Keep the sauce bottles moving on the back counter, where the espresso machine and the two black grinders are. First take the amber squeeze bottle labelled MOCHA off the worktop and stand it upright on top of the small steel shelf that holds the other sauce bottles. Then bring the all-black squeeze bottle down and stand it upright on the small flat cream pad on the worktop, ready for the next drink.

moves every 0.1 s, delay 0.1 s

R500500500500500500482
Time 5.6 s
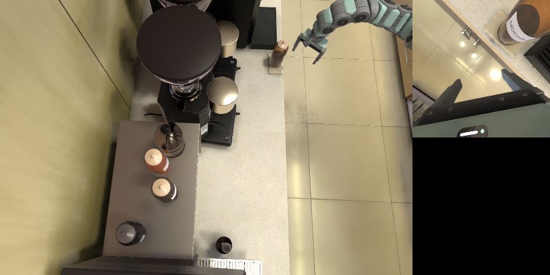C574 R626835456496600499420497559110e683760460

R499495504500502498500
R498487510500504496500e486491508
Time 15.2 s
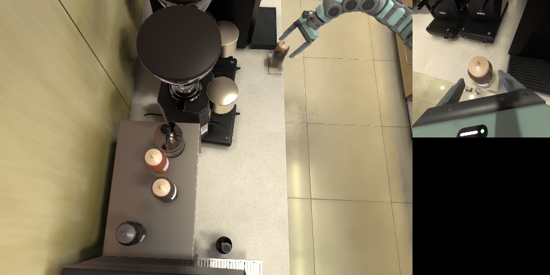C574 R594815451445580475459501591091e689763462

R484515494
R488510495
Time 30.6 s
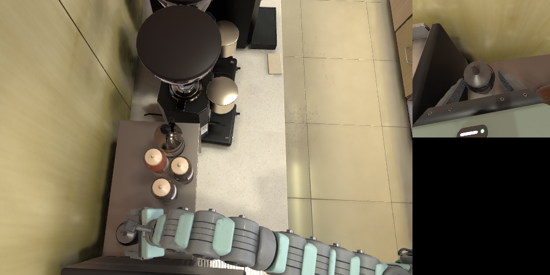C574 R448720244439579496494500600092e546673235

hold
R499499500500500501500
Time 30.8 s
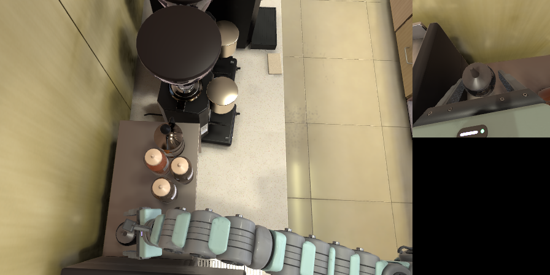C574 R448721244439579496494500600092e546673235

R500500500500500501464
hold
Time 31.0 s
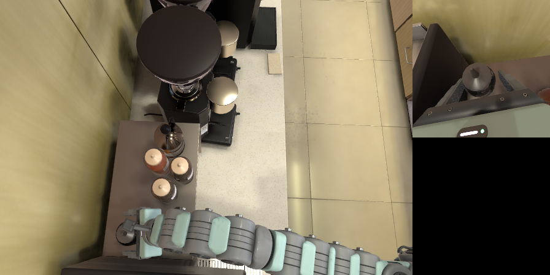C574 R448721244438579496494500600092e546674235

hold
hold
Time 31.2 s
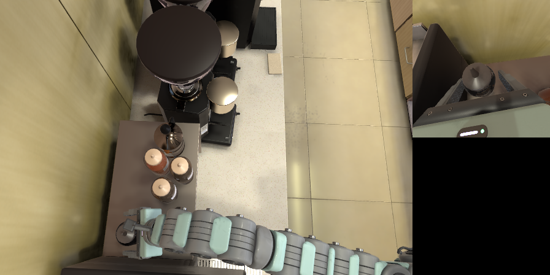C574 R448721245438578496494500600092e546674235

hold
hold
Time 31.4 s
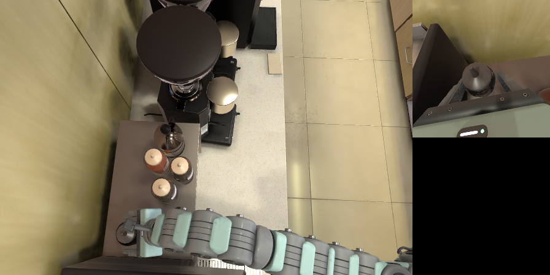C574 R448721245438578496494500600079e546674235

hold
hold
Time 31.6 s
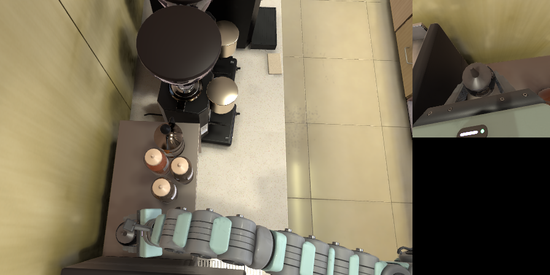C574 R448721244438578496494500600061e546674235

hold
R500500500500500500495
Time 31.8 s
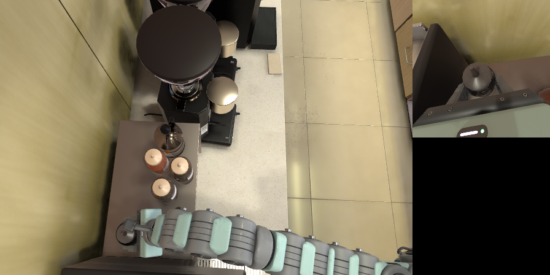C574 R448721244438578496494500600060e546674235

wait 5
R500490500500500500492e498493504
R500478500e498485506
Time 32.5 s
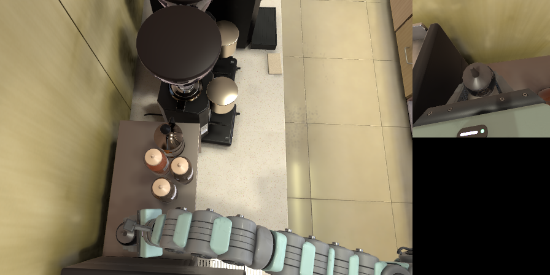C574 R448721244438579496494500600060e546674235

R500461501500499500500e501474509
R504456499500498500500e501473513
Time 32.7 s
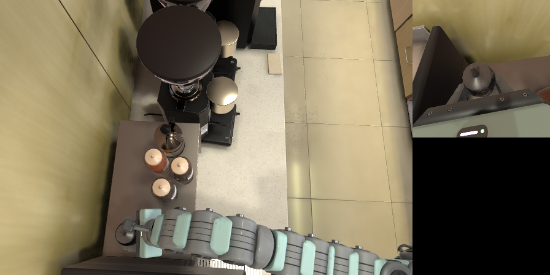C574 R448716244439579496494500600060e546669237

R512467498499494501500e505495510
R520484496499490501500e508514506
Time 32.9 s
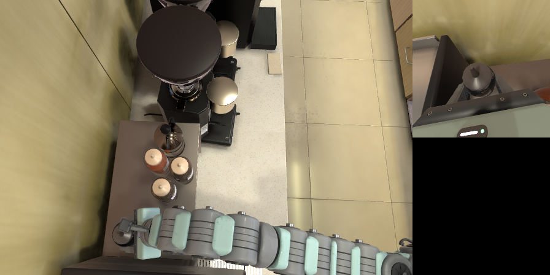C574 R449707244439579495492500600060e547666239

R527498495500488500500e510520504
R534499495500487500500
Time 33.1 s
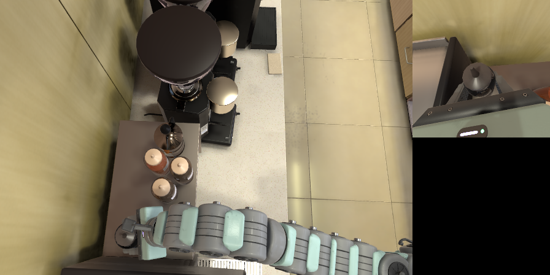C574 R455706243439579490484500599060e549671240

R542498493500487500500
R543494494501490500500e522515507
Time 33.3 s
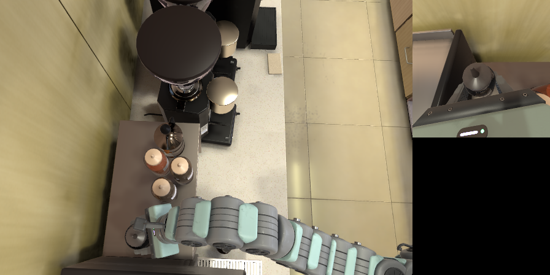C574 R463705242441579484475501597060e553677244

R537486494501493500500e523496495
R529481494e520486489
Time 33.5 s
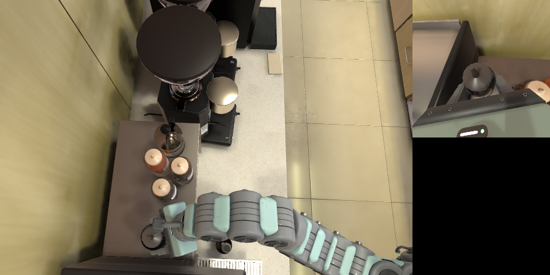C574 R472704241441579481468500595060e558677243

R520483498e513486489
R511490498e508491492
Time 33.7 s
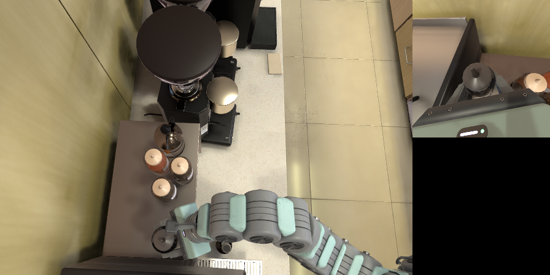C574 R477700240442579480467500594060e561674241

hold
R501498500
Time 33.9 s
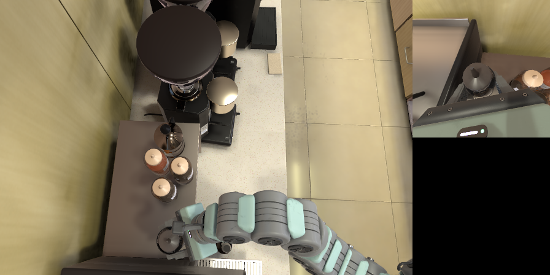C574 R479699240442579480467500594060e562674240

hold
hold
